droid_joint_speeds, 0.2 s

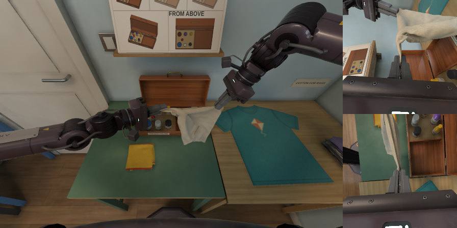R joints 126 53 -113 104 -72 37 56, 482 -178 1092, 0 39 -92, 100 0 0, 3. L joints 96 69 -120 130 13 0 -12, 478 31 1084, 50 -86 -13, -10 9 -99, 2. Torso joints 722. Base. Head 0 48. Camera 134 0 1432, 67 0 -75, 0 -100 0

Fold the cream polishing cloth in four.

[0.00, -0.06, -0.01, -0.05, -0.03, 0.01, -0.03, 0.96, -0.19, -0.15, -0.24, -0.27, 0.71, 0.49, -0.64, 1.00, 0.001, 0.000, 0.000, 0.00, 0.00, 0.00]
